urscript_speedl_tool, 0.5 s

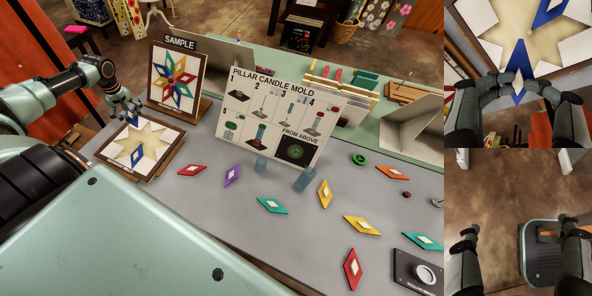R 181 923 -374, -45 78 -43, -84 -22 50, 126, tips 0 -75 146, 12 74 147, -12 74 147. L -369 590 572, 3 99 10, -83 8 -55, 12, tips 0 17 130, 12 -12 131, -12 -12 131. Base. Head 32 55. Camera 1553, 0 82 57, 100 0 0

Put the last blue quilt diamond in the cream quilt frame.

speedl(in_tool([0.000, 0.000, 0.000, 0.00, 0.00, 0.00]), a=5) # right
rq_move(0) # right
set_thumb([0.000, 0.000, 0.000]) # right
set_index([0.000, 0.000, 0.000]) # right
set_middle([0.000, 0.000, 0.000]) # right
speedl(in_tool([0.004, 0.040, 0.114, -0.06, 0.32, -0.24]), a=5) # left
rq_move(255) # left
set_thumb([0.000, 0.000, 0.000]) # left
set_index([0.000, 0.000, 0.000]) # left
set_middle([0.000, 0.000, 0.000]) # left
set_base([0.000, 0.000, 0.000])
set_head([0.00, 0.00])
